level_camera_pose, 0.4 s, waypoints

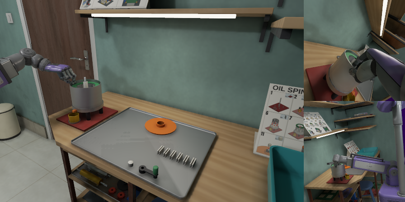R -410 300 914, 42 91 1, 90 -42 4, 0, tips 20 45 120, 22 59 121, 5 55 119, -8 32 78, -18 33 70. Base. Camera 484, 1 39 92, 100 -3 0
R397575479542591501590458504000t500500500i500500500m500500500r500500500l500500500 B500500500

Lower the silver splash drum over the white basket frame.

R397575479543590501590457504000t496494499i500507500m501508499r500500499
